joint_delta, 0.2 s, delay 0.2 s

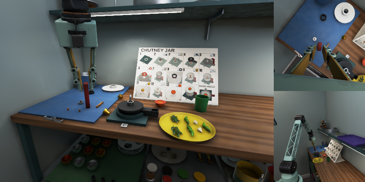R joints 6 37 93 -13 38 41, 912 -144 117, 20 -16 -97, -62 -78 0, 30. Torso joints 31. Camera 416 180 266, 55 -78 -30, -81 -58 1

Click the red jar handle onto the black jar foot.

R501501500500499500479
